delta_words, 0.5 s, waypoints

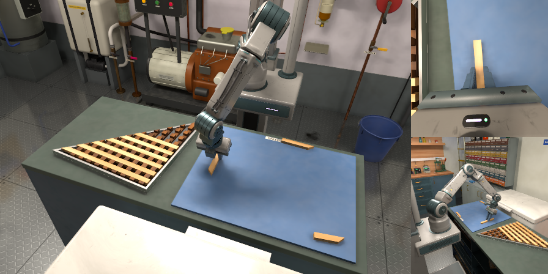R 45 761 825, 15 91 38, 94 0 -35, 18. Base. Camera 791, 0 63 77, 100 0 0

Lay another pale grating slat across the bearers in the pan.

R left 2 up 35 away 1 tipaway 0 close 18 B500500500
